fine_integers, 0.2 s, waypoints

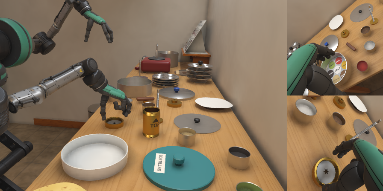R 509 131 42, 0 1 -100, 80 59 1, 72, tips 15 4 125, 24 91 126, 7 91 126, -10 41 62, -21 40 57. L 358 426 296, 0 0 -100, -100 0 0, 96, tips 15 12 123, 21 -106 124, 4 -106 125, -13 -107 122, -28 -104 102. Base. Camera 712 -647 384, -11 94 -31, 99 12 2
50949,13051,4173,-14138,-28046,-101,7183,1487,403,12484,2368,9074,12584,652,9097,12579,-1022,4115,6190,-2126,3974,5707,35832,42588,29563,22201,-22224,4,9600,1505,1200,12308,2110,-10566,12424,397,-10620,12530,-1254,-10690,12154,-2813,-10439,10221,0,0,0

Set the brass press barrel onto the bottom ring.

51450,12828,6836,-14255,-27982,-92,8021,1514,-84,12444,2366,9436,12575,596,9452,12545,-1022,4115,6390,-2126,3874,5907,35825,42608,29560,22203,-22226,6,9600,1504,1200,12308,2110,-10566,12424,397,-10619,12530,-1255,-10690,12154,-2814,-10439,10221,5,17,3
